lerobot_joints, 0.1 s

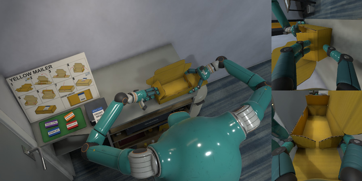R joints 30 61 -33 84 138 -69 -9, 421 -214 876, -1 94 -34, 100 3 6, 108, tips 0 -61 146, 12 64 147, -12 63 148. L joints 44 46 -41 111 90 -51 -44, 408 -2 914, 5 -84 -54, 7 54 -84, 33, tips 0 26 146, 12 -23 146, -12 -26 146. Torso joints 480. Base. Camera -247 338 2332, 45 -16 -88, -39 -92 -4
{"right_j1.pos": 30.4, "right_j2.pos": 61.1, "right_j3.pos": -33.4, "right_j4.pos": 84.1, "right_j5.pos": 137.9, "right_j6.pos": -68.8, "right_j7.pos": -9.5, "right_grip.pos": 85, "right_thumb_x.pos": 0.0, "right_thumb_y.pos": -61.4, "right_thumb_z.pos": 146.1, "right_index_x.pos": 11.5, "right_index_y.pos": 63.9, "right_index_z.pos": 147.1, "right_middle_x.pos": -11.5, "right_middle_y.pos": 62.9, "right_middle_z.pos": 147.8, "left_j1.pos": 43.6, "left_j2.pos": 45.6, "left_j3.pos": -41.3, "left_j4.pos": 110.6, "left_j5.pos": 89.9, "left_j6.pos": -51.4, "left_j7.pos": -44.1, "left_grip.pos": 26, "left_thumb_x.pos": 0.0, "left_thumb_y.pos": 26.1, "left_thumb_z.pos": 145.6, "left_index_x.pos": 11.5, "left_index_y.pos": -23.2, "left_index_z.pos": 145.6, "left_middle_x.pos": -11.5, "left_middle_y.pos": -25.5, "left_middle_z.pos": 146.4, "t1.pos": 480.5, "forward.pos": 0.0, "left.pos": 0.0, "turn_left.pos": 0.0}

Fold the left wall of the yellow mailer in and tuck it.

{"right_j1.pos": 30.4, "right_j2.pos": 61.0, "right_j3.pos": -33.5, "right_j4.pos": 84.1, "right_j5.pos": 137.9, "right_j6.pos": -68.7, "right_j7.pos": -9.4, "right_grip.pos": 76, "right_thumb_x.pos": 0.0, "right_thumb_y.pos": -60.9, "right_thumb_z.pos": 146.4, "right_index_x.pos": 11.5, "right_index_y.pos": 62.6, "right_index_z.pos": 147.1, "right_middle_x.pos": -11.5, "right_middle_y.pos": 61.6, "right_middle_z.pos": 147.8, "left_j1.pos": 48.6, "left_j2.pos": 45.1, "left_j3.pos": -45.2, "left_j4.pos": 111.8, "left_j5.pos": 82.6, "left_j6.pos": -55.0, "left_j7.pos": -34.7, "left_grip.pos": 26, "left_thumb_x.pos": 0.0, "left_thumb_y.pos": 25.9, "left_thumb_z.pos": 145.6, "left_index_x.pos": 11.5, "left_index_y.pos": -24.6, "left_index_z.pos": 146.5, "left_middle_x.pos": -11.5, "left_middle_y.pos": -25.2, "left_middle_z.pos": 146.4, "t1.pos": 480.3, "forward.pos": 0.1, "left.pos": -0.1, "turn_left.pos": 0.0}
